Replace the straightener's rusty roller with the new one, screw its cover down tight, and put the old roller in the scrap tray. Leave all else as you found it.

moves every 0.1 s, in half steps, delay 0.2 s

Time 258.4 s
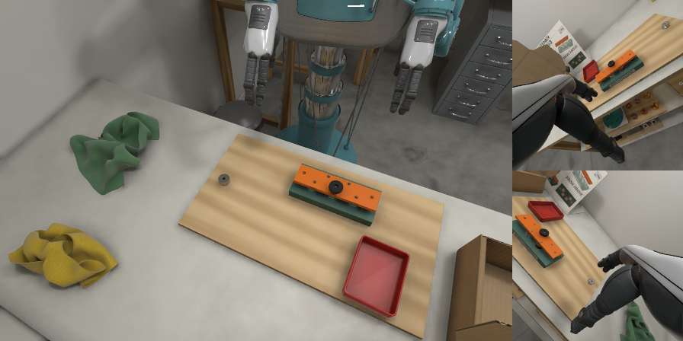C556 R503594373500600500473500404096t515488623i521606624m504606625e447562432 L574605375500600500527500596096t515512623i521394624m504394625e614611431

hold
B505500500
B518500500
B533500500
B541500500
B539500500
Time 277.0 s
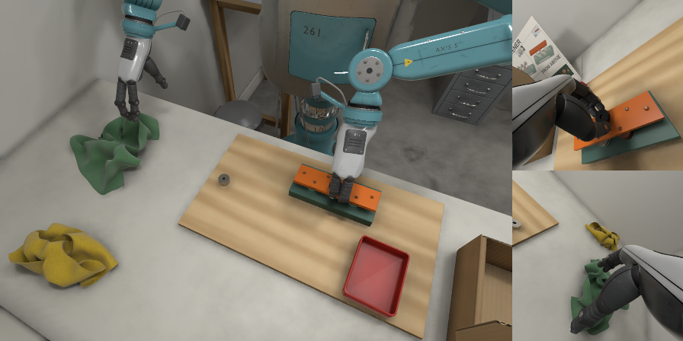C556 R436613383500600500456500410096t515488623i521606624m504606625e417565473 L538626330500600500500500600020t514471624i521435625m504436624e605554350

L501500498500386498500
L502500500502384500500t504486497i500509498m501503499e421528513
L502500501500396500500e431504519
L500500500500438498500
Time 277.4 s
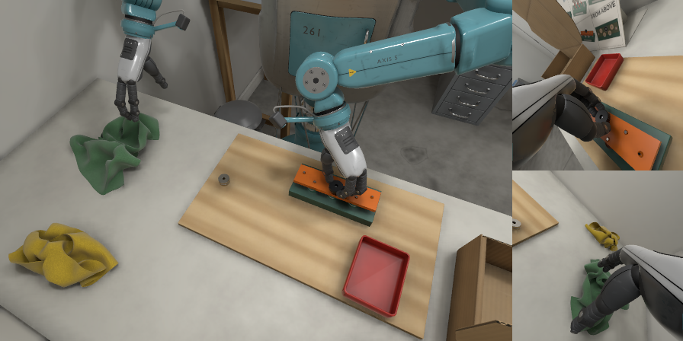C556 R436613383500600500456500410096t515488623i521606624m504606625e417565473 L538626329500600500425500567020t514471624i521435625m504436624e587559352

L500500500
L502500500500498500500t503489497i499508498
Lt502491498i499506499m500502499
Lt502493498i499505499
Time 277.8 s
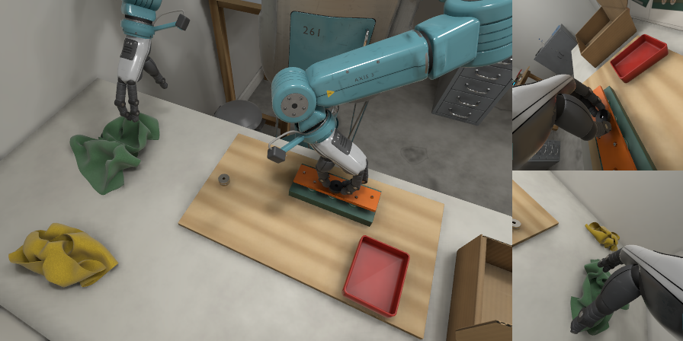C556 R436613383500600500456500410096t515488623i521606624m504606625e417565473 L538625329500600500406500534020t515471624i522435625m504436624e581559353

L500500500500504500500t500498500i500501500m500501500
L500500500500508500500t500501500i500500499m500499500
L500500500500518500500t500501500i500499500m500498500e508486500
L500498500500536500500t500501500i500498500m500497500
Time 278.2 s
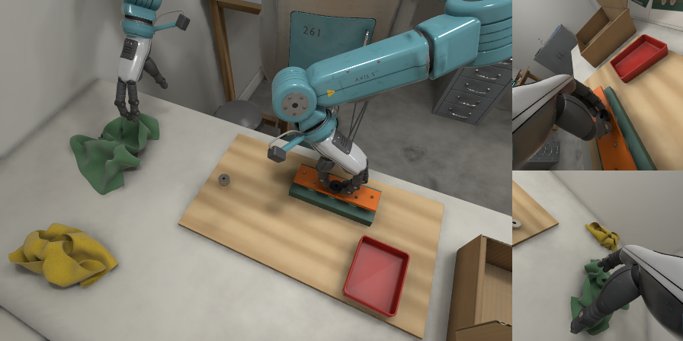C556 R436613383500600500456500410096t515488623i521606624m504606625e417565473 L538625329500600500406500535022t515472624i522435626m504436625e582558353

L500498498500568500500t500502500i500497500m500497500
L500500498500598500500t500503500i500497500m500497500
L502500500500610500500e576468490
L500500502500612502500m500498500
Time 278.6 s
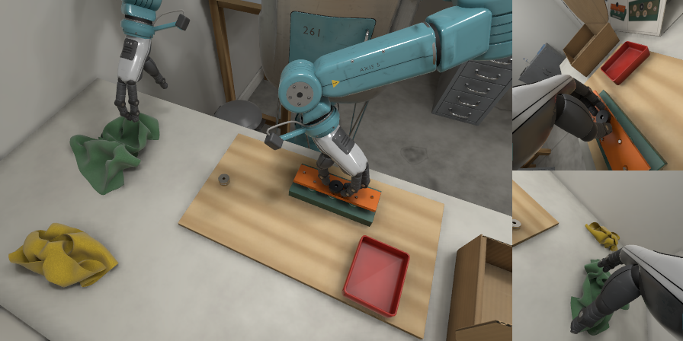C556 R436613383500600500456500410096t515488623i521606624m504606625e417565473 L538625329501600500426501567027t515474625i522432626m504433625e589553352

L500500502502612501500i500499500e594480496
L500500500502614500500
L500500500500614500500m500499501e600496504
L502500500500610502500
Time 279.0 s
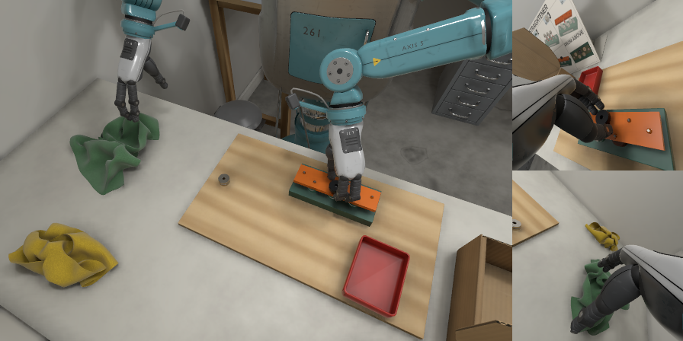C556 R436613383500600500456500410096t515488623i521606624m504606625e417565473 L538625329501600500500500600031t515476624i522430626m504431625e609549351

L502498500500598502500e570500510
Re500500500 L502500500502586501500e540484513
L500500498502578501500
L499500494500566502500
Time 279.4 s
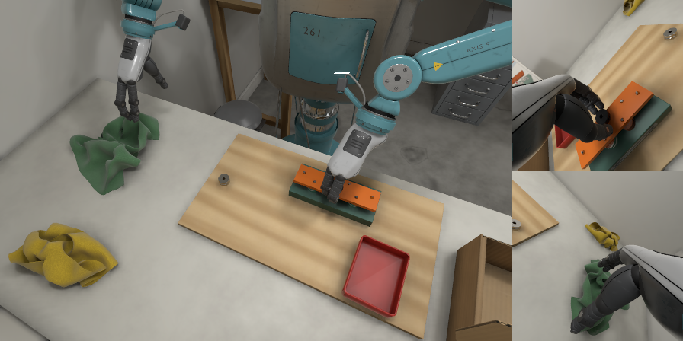C556 R436613383500600500456500410096t515488623i521606624m504606625e417565473 L538625330501600500570500571032t515477624i522430626m504430626e623548353

L499498494500558502500e517530496
L500500498500558500500e520562489
L501502498500562500500
L501502498500570500500
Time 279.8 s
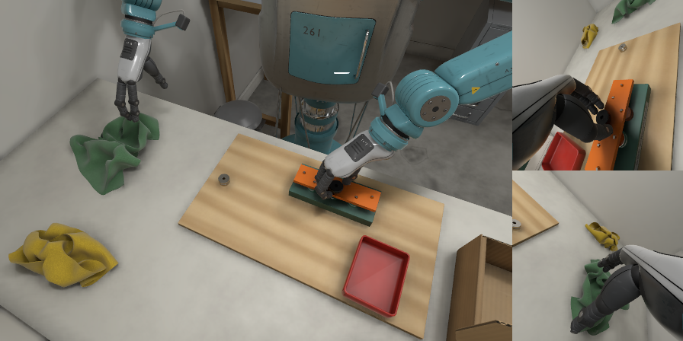C556 R436613383500600500456500410096t515488623i521606624m504606625e417565473 L538625329500600500595500531032t515477624i522430626m504430626e627553353

L500500500500578500500
L500500502500588500500
L500500500500600500500
L500502500500610500500e404530487
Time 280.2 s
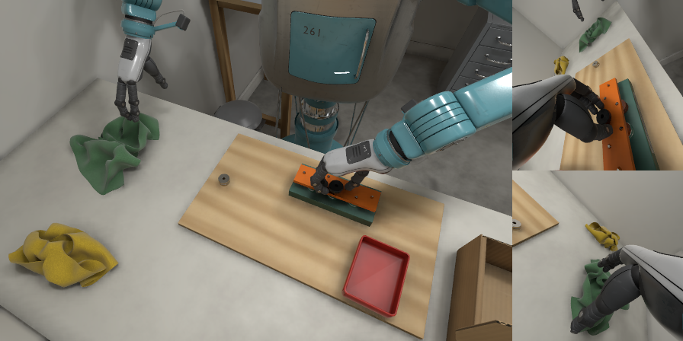C556 R436613383500600500456500410096t515488623i521606624m504606625e417565473 L538625329500600500598500478032t515477624i522430626m504430626e623566350

L498502500500614500500
L498502500498616500500
L500502500498614499500e361500513
L500500500500588498500
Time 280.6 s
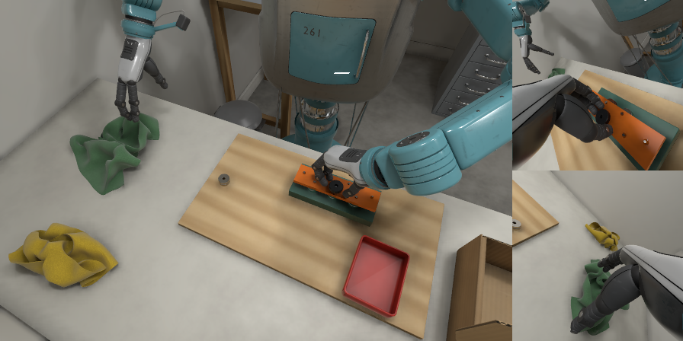C556 R436613383500600500456500410096t515488623i521606624m504606625e417565473 L538625329499600501552501415032t515477624i522430626m504430626e601572348

L500498500497544497500
L502500500497514497500
L501500498
hold
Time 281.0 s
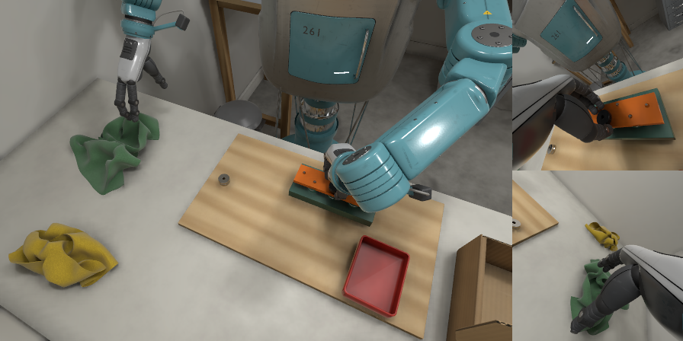C556 R436613383500600500456500410096t515488623i521606624m504606625e417565473 L538625330499600501504501400032t515477624i522430626m504430626e587572351

hold
hold
L500500500500496500500t500497500i499503500m500503500
L500500500500492500500t500491500i499509500m500509500
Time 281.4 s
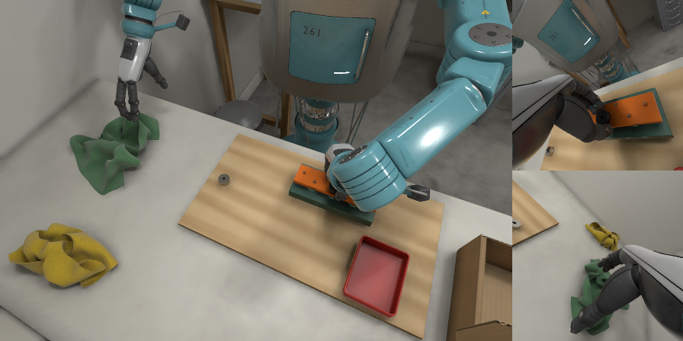C556 R436613383500600500456500410096t515488623i521606624m504606625e417565473 L538625329500600500503501400032t515477624i522430626m504430626e586572351

L500500500500482500500t500497500i500502500m500501500
L500500500500468500500t500493499i500504499m500502499
L502502500498436500500t501488496i500506497m500501498e579496485
L502502500498404500500t502484495i499509497m500504498
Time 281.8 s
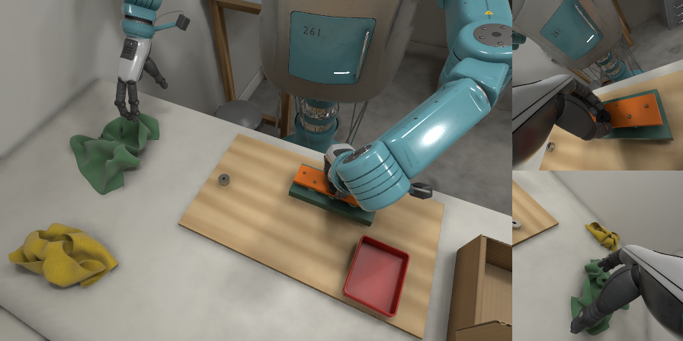C556 R436613383500600500456500410096t515488623i521606624m504606625e417565473 L538625329500600500513500401024t515473625i521434626m504434626e591572350

L502500500500388500500t503486496
L500498500500386502500t503486496i499511497m500504499e620484503
L500498500500386502500
L500498500500388502500e584448516
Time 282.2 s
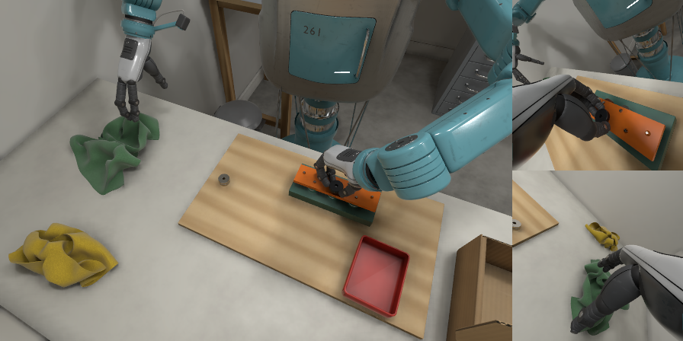C556 R436613383500600500456500410096t515488623i521606624m504606625e417565473 L539626329501600499573499432020t514470624i521434625m504435624e615570349

L500498500501404504500
L500498500499424502500e526436514
L500498498499434502500
L500500500500436502500
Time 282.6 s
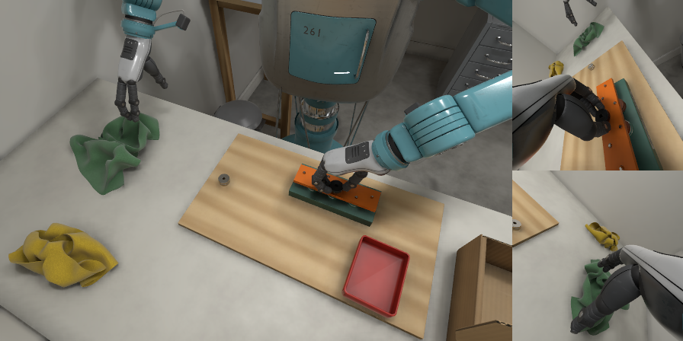C556 R436613383500600500456500410096t515488623i521606624m504606625e417565473 L539626329501600500600499500020t514470624i521435625m504436624e627558352

L500500500502438501500e494470508
L500500500502440500500e502504500
L500500500500438500500e502532493
L500500498500424500500e487536489
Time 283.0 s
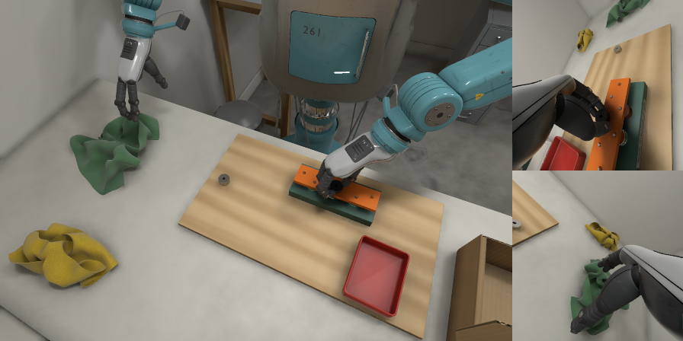C556 R436613383500600500456500410096t515488623i521606624m504606625e417565473 L538626330500600500590500544020t514470624i521435625m504436624e627552353

L500498498500402500500
L500498498498388500500
L500500498498386500500
L500500498500386500500e397504492
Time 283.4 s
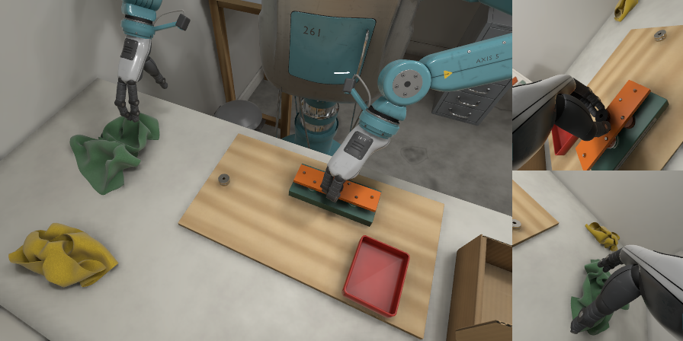C556 R436613383500600500456500410096t515488623i521606624m504606625e417565473 L538626330500600501548499588020t515471624i521435625m504436624e619557350

L500498498500386498500e391496500
L501498498500386498500e399500506
L501500498500384498500
L502500500500384498500t504485496i499509498e413516515
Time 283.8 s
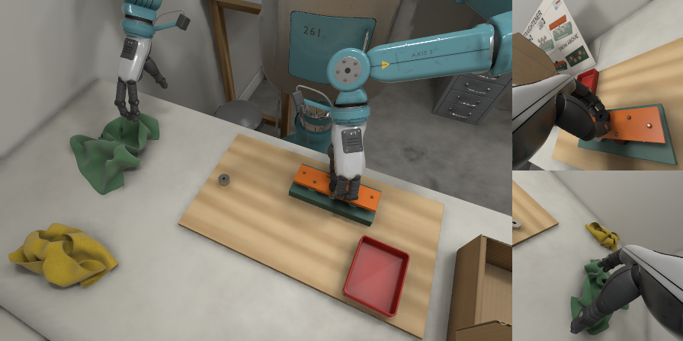C556 R436613383500600500456500410096t515488623i521606624m504606625e417565473 L538625329500600500467500594020t514471624i521435625m504436624e598558349

L502500500501388498500e419498522
L502500500500420500500e445490518
L502500500500464500500
L502500500500492500500t503486496i500509497
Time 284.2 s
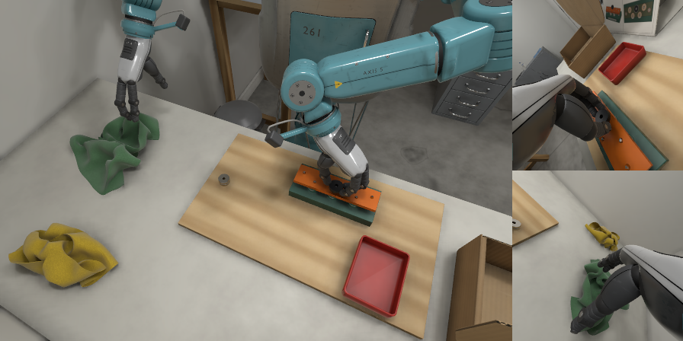C556 R436613383500600500456500410096t515488623i521606624m504606625e417565473 L538625329500600500409500541020t515471624i521435625m504437624e582559353

hold
Lt502486496
L502500500500502500500t501494499i499504499m500501500
L502500500500506500500t500501500i499500500m500499500
L502498500500516500500t500501500i500499500
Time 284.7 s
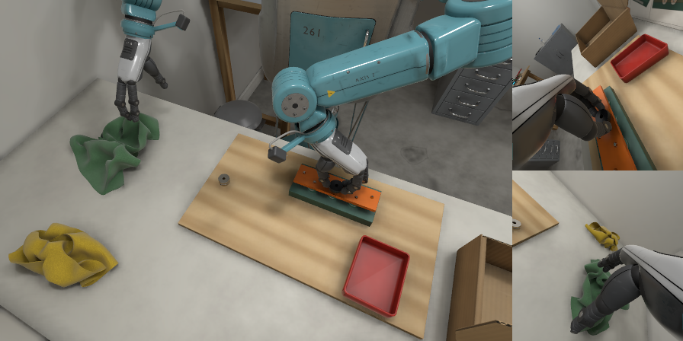C556 R436613383500600500456500410096t515488623i521606624m504606625e417565473 L538625329500600500406500534020t516471624i521435625m504437624e581559353

L500498500500526500500t500501500i500498500m500498500
L500498500500554500500t500501500i500497500m500497500
L500500500500588500500t500502499i500496500m500496500e551468491
L500500500500608500500t500503499
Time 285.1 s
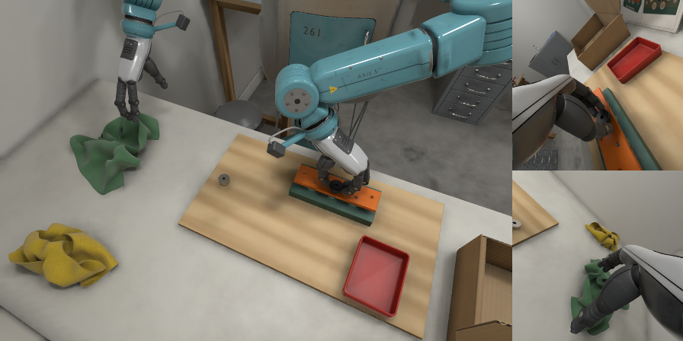C556 R436613383500600500456500410096t515488623i521606624m504606625e417565473 L538625329500600500412500548025t516474624i521433625m504435624e585557352

L500500500500612500500t500502500e581466493
L500500500502612501500m500499500
L500498500502614501500m500498500
L500498500500614500500m500498501e599496502
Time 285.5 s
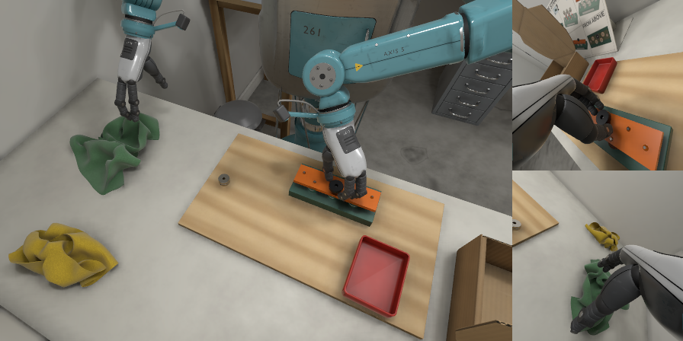C556 R436613383500600500456500410096t515488623i521606624m504606625e417565473 L538625329501600500471501596031t516477624i521430625m504432624e602550351

L500500500500612500500t499500500
L500500500500602502500e581498511
L502502500502590501500e554490511
L501500498502582501500
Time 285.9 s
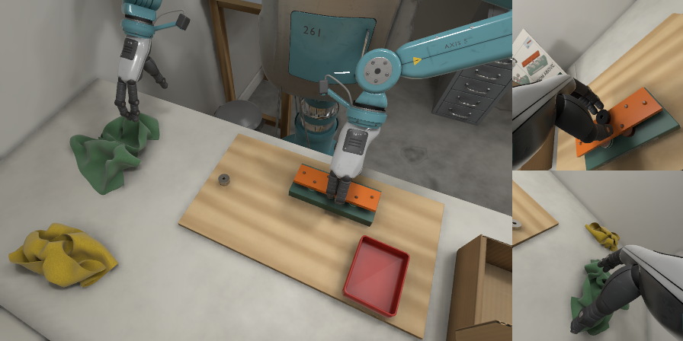C556 R436613383500600500456500410096t515488623i521606624m504606625e417565473 L538625330501600500552500586032t515477624i521430625m504430625e621550352

L500498498500572502500
L499500496500564502500
L499500494500560500500e519546493
L499500496500560500500e520574489
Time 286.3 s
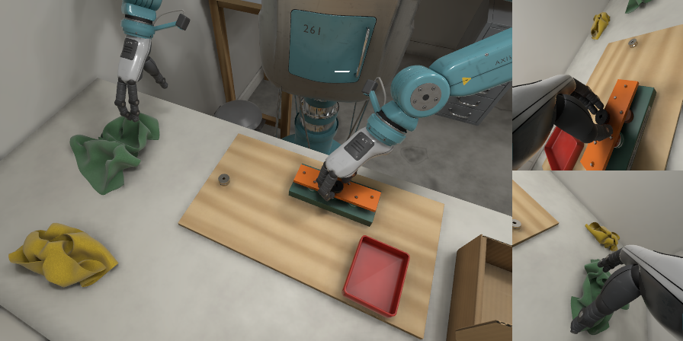C556 R436613383500600500456500410096t515488623i521606624m504606625e417564473 L538625330500600500590500543032t515477624i521430625m504430625e626549353

L502502500500568500500
L502498500500576500500
L500500502500584500500
L498502500500596500500
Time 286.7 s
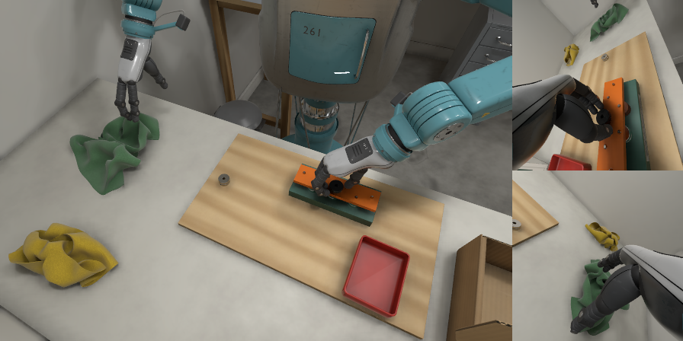C556 R436613383500600500456500410096t515488623i521606624m504606625e417565473 L538625329500600500600500498032t515477624i521430625m504430625e627563351

L498502500500608500500e408532486
L498502500500614500500
L498502500500614500500
L498502500498614499500e365500511
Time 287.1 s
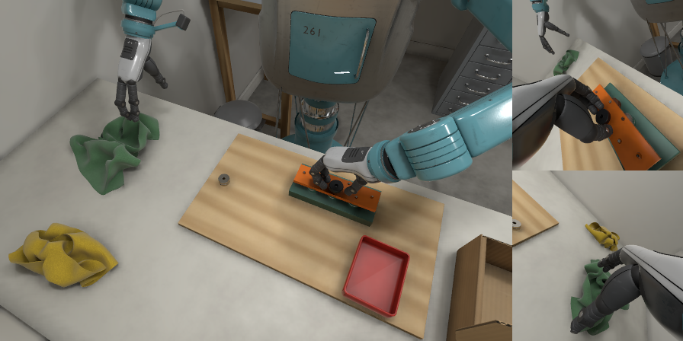C556 R436613383500600500456500410096t515488623i521606624m504606625e417565473 L538625329500600500573500432032t515477624i521430625m504430625e609571348

L500500500498600499500
L500498500497560497500
hold
hold
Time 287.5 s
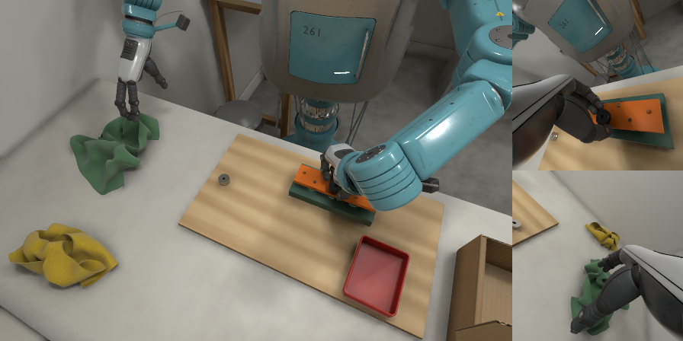C556 R436613383500600500456500410096t515488623i521606624m504606625e417565473 L538625330498600501507501400032t515477624i521430625m504430625e587572351

hold
L500500498500500500500
L500500498500500500500t500499500m500501500
L500500500500498500500t500493500i500506500m500507500
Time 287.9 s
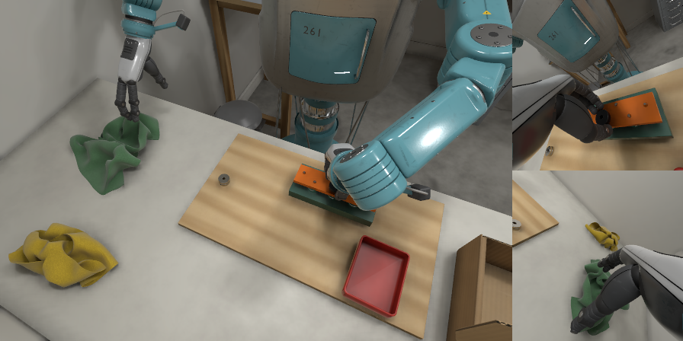C556 R436613383500600500456500410096t515488623i521606624m504606625e417565473 L538625329500600500503500400032t515477624i521430625m504430625e586572351

L500500500500494498500t500489500i500511500m500511500
L500500500500486500500t500496500i500502500m500501500
L500500500500474500500t501493498i500503499m500499499
L500500500500446500500t502486495i500506497m500500498e565498486
